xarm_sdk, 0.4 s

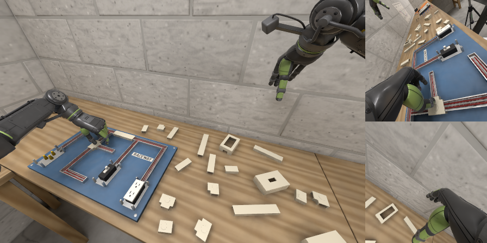R 565 -210 311, 0 0 -100, 98 -19 0, 96, tips 15 -12 123, 21 106 124, 4 106 125, -13 107 122, -28 104 102. L 486 442 51, 3 -2 -100, -7 100 -3, 24, tips 17 -21 125, 15 -76 125, 6 -43 74, -10 -40 66, -22 -39 60. Base. Camera 111 16 491, 79 13 -60, 16 -99 0
right.set_servo_cartesian([565.2, -209.6, 310.8, 179.9, -0.1, 79.2])
right.set_gripper_position(850)
right.move_thumb(14.9, -12.0, 123.1)
right.move_index(21.1, 105.7, 124.2)
right.move_middle(3.9, 106.3, 125.3)
right.move_ring(-12.6, 106.7, 121.6)
right.move_little(-28.2, 104.4, 102.2)
left.set_servo_cartesian([485.8, 442.1, 51.5, -178.5, 1.8, -176.0])
left.set_gripper_position(209)
left.move_thumb(17.0, -21.0, 125.1)
left.move_index(15.0, -75.8, 125.2)
left.move_middle(6.1, -43.4, 74.3)
left.move_ring(-9.8, -40.0, 66.0)
left.move_little(-21.6, -38.6, 59.8)
base.move(0.0, 0.0, 0.0)

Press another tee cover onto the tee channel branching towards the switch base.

right.set_servo_cartesian([562.1, -211.0, 312.3, 179.8, -0.2, 79.2])
left.set_servo_cartesian([441.9, 352.5, 69.5, -177.9, 1.2, -184.2])
left.set_gripper_position(233)
left.move_thumb(15.4, -18.9, 124.1)
left.move_index(14.8, -75.4, 125.2)
left.move_middle(5.8, -43.5, 73.6)
left.move_ring(-9.9, -39.9, 65.9)
left.move_little(-21.4, -38.6, 59.8)
base.move(-0.1, 0.1, 0.0)
